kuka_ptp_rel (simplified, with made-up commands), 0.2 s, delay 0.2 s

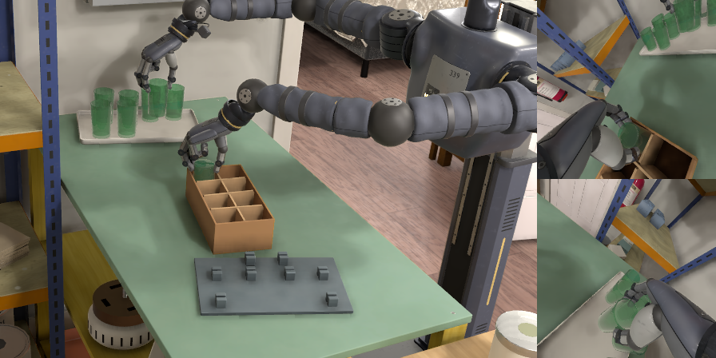R joints 76 81 -77 75 91 -51 -4, 550 -598 933, 0 0 -100, 100 -6 0, 45, tips 15 16 124, 24 76 125, 6 75 125, -10 40 62, -21 39 56. L joints 84 -11 -93 52 72 -51 26, 608 -210 895, -1 0 -100, -73 68 1, 40, tips 16 -20 124, 24 -74 125, 6 -74 125, -10 -43 56, -22 -42 51. Torso joints 651. Base. Camera 1432 1296 1771, -49 -74 -46, -85 51 9

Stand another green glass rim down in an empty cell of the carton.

R: PTP_REL {A1 2.35, A2 -1.88, A3 2.04, A4 -1.83, A5 1.08, A6 -6.41, A7 3.09}
R: GRIP(29.8)
R: SET_ring({ring_x 0.0, ring_y 0.0, ring_z -1.0})
R: SET_little({little_x -0.5, little_y -0.2, little_z -1.4})
L: PTP_REL {A1 -0.03, A2 -0.03, A3 0.03, A4 -0.14, A5 0.07, A6 0.02, A7 -0.14}
L: GRIP(25.0)
L: SET_thumb({thumb_x -1.5, thumb_y 15.1, thumb_z 3.3})
L: SET_index({index_x 0.7, index_y -8.2, index_z 1.1})
L: SET_middle({middle_x 0.2, middle_y -8.1, middle_z 2.2})
